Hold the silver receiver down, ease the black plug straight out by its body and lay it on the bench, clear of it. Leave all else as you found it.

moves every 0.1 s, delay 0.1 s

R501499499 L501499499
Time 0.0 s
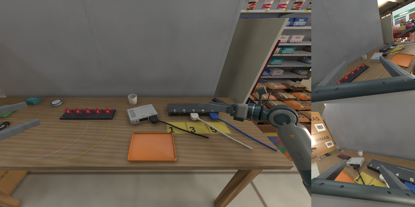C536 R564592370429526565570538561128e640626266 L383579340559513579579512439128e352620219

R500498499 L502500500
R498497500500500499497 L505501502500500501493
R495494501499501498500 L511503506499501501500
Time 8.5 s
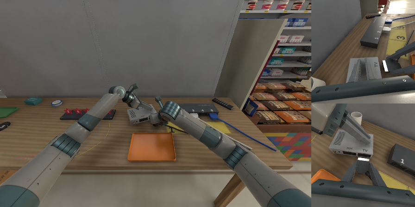C535 R503637389477577560593500536047e588621316 L496631415567566535546501411015e410611321

hold
R500501501
R500502502
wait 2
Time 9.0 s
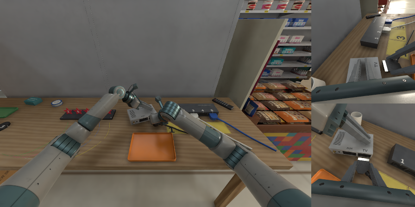C535 R503638389477577560593500536047e588621316 L496631415566566535546501411015e410611321

hold
R506497500 L499518498
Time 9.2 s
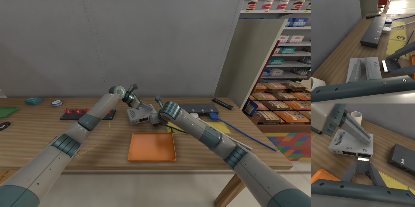C535 R503638389477577560593500536047e588621316 L496631415566566535546501411015e410611321

R514495500 L498510498
R528494498 L498495497
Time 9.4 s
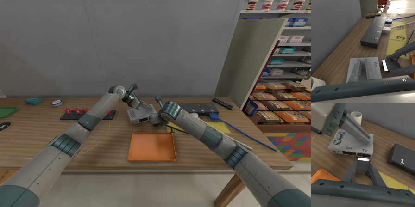C535 R505637389477577560593500536047e589621316 L496631414566567534546500411015e411611321

R538495496 L496478496
R544498495 L491463493
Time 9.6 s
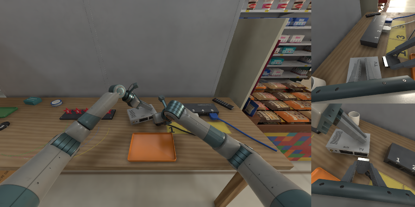C536 R510636388477577560593500536047e595620313 L495629413565569533546499411015e410609321

R543502493 L485452490
R535508494 L478457486e480480501
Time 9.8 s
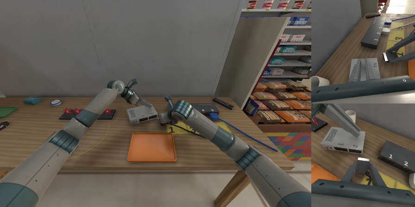C536 R518636387477577560593500536047e601620310 L493621411564569533546500411015e408606321

R525511496 L475463485
R515512498 L478473487
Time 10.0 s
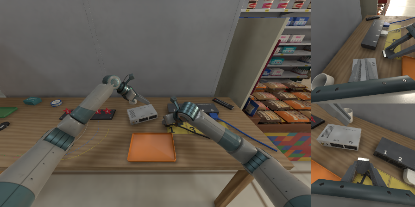C536 R523638386477577560593500536047e606621307 L489614409564569533546500411015e403602322

R507510499 L484481491
R504506499 L491490494
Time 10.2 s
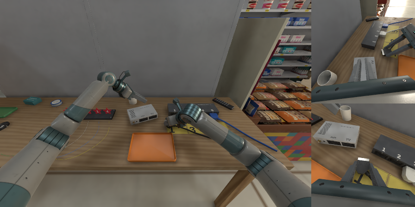C536 R525640386477577559593500536047e607621306 L486611408564569533546500411015e402601321

hold
hold
